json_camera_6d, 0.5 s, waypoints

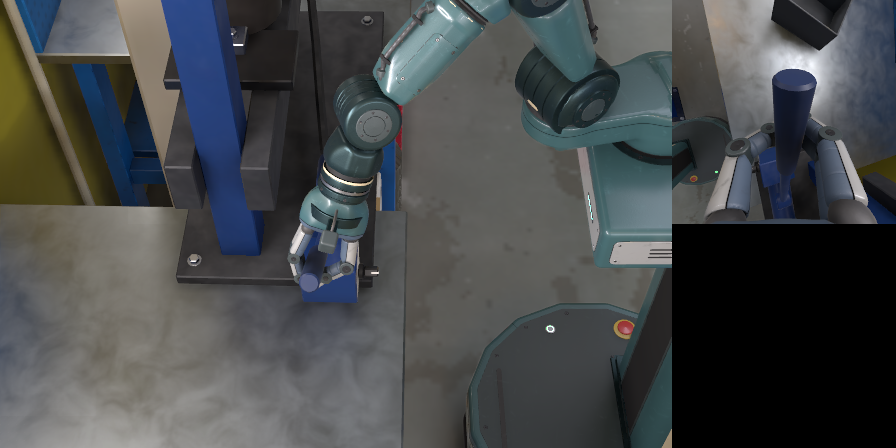R -26 67 1174, -27 83 49, -96 -26 -7, 0, tips 0 -2 120, 10 2 120, -10 4 122. Camera 2071, -5 -61 -79
{"arm": {"position": [-0.026, 0.067, 1.174], "rotation": [-0.070, 0.491, -0.869, -0.962, -0.265, -0.072], "gripper": 0.000, "thumb": [0.000, -0.002, 0.120], "index": [0.010, 0.002, 0.120], "middle": [-0.010, 0.004, 0.122]}}

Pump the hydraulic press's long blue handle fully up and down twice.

{"arm": {"position": [-0.028, 0.057, 1.171], "rotation": [-0.070, 0.496, -0.866, -0.959, -0.273, -0.079], "gripper": 0.000, "thumb": [0.000, 0.022, 0.103], "index": [0.010, -0.015, 0.111], "middle": [-0.010, -0.015, 0.110]}}
